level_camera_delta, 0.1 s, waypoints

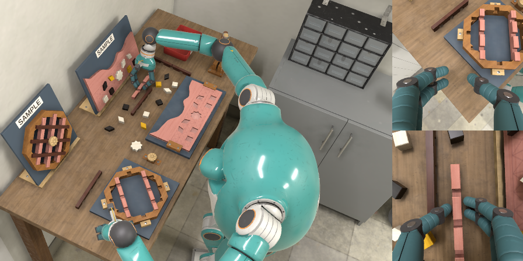R -66 1441 1305, -13 94 -31, -92 1 40, 19, tips 0 -18 146, 12 18 147, -12 18 147. L -104 1341 592, -19 87 46, 93 1 36, 30, tips 0 25 146, 12 -23 146, -12 -23 146. Base. Camera 1462, 10 80 60, 99 -12 0

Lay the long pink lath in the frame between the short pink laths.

R500501500500500500493t500504500i500496500m500495500 L500500501500500500501t500500500i500500500m500500500 B500500500
